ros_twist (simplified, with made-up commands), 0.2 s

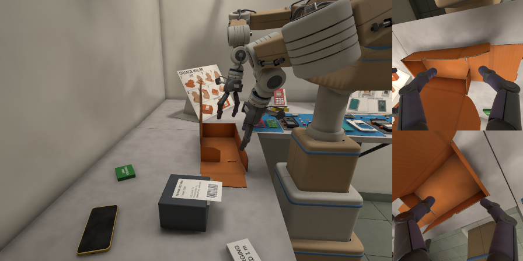R 366 -74 128, 16 8 -98, -61 -78 -16, 86, tips 0 -52 146, 0 51 147. L 318 113 112, 18 -37 -91, 16 93 -34, 79, tips 0 48 146, 0 -48 146. Base. Camera 414 800 412, 9 -92 -38, -100 -9 -1

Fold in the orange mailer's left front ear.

right_twist: {linear: {x: -0.009, y: 0.025, z: 0.024}, angular: {x: 0.16, y: 0.12, z: -0.98}}
right_gripper: {position: 0.086}
right_thumb: {thumb_x: 0.000, thumb_y: 0.000, thumb_z: 0.000}
right_index: {index_x: 0.000, index_y: 0.000, index_z: 0.000}
left_twist: {linear: {x: -0.090, y: 0.011, z: 0.033}, angular: {x: -0.30, y: 0.18, z: -0.18}}
left_gripper: {position: 0.079}
left_thumb: {thumb_x: 0.000, thumb_y: 0.000, thumb_z: 0.000}
left_index: {index_x: 0.000, index_y: 0.000, index_z: 0.000}
cmd_vel: {linear: {x: 0.000, y: 0.000}, angular: {z: 0.00}}
